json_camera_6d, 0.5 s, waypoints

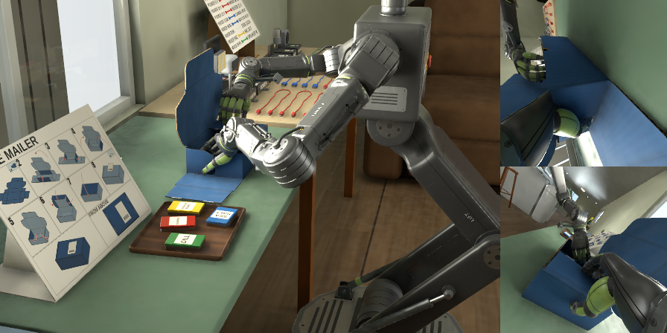R -37 -123 2058, -12 99 -7, -26 -10 -96, 63, tips 15 8 124, 21 85 125, 4 87 125, -12 85 122, -27 87 110. L -119 6 1893, -70 58 41, -30 28 -91, 0, tips 16 -40 124, 20 -53 125, 4 -51 125, -12 -50 120, -27 -49 109. Base. Camera 727, -1 -93 -37
{"right": {"position": [-0.037, -0.123, 2.058], "rotation": [0.960, 0.094, -0.265, -0.256, -0.099, -0.962], "gripper": 0.063, "thumb": [0.015, 0.008, 0.124], "index": [0.021, 0.085, 0.125], "middle": [0.004, 0.087, 0.125], "ring": [-0.012, 0.085, 0.122], "little": [-0.027, 0.087, 0.110]}, "left": {"position": [-0.119, 0.006, 1.893], "rotation": [0.643, 0.765, 0.019, -0.304, 0.277, -0.912], "gripper": 0.000, "thumb": [0.016, -0.040, 0.124], "index": [0.020, -0.053, 0.125], "middle": [0.004, -0.051, 0.125], "ring": [-0.012, -0.050, 0.120], "little": [-0.027, -0.049, 0.109]}, "base": [0.000, 0.000, 0.000]}

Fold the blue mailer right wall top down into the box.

{"right": {"position": [-0.041, -0.105, 2.065], "rotation": [0.959, 0.090, -0.267, -0.277, 0.119, -0.954], "gripper": 0.050, "thumb": [0.016, 0.017, 0.124], "index": [0.021, 0.078, 0.125], "middle": [0.004, 0.082, 0.125], "ring": [-0.012, 0.076, 0.122], "little": [-0.027, 0.080, 0.110]}, "left": {"position": [-0.119, 0.021, 1.893], "rotation": [0.610, 0.791, 0.035, -0.305, 0.275, -0.912], "gripper": 0.000, "thumb": [0.019, -0.069, 0.110], "index": [0.020, -0.038, 0.119], "middle": [0.004, -0.047, 0.121], "ring": [-0.012, -0.050, 0.120], "little": [-0.027, -0.049, 0.109]}, "base": [0.000, 0.000, 0.000]}
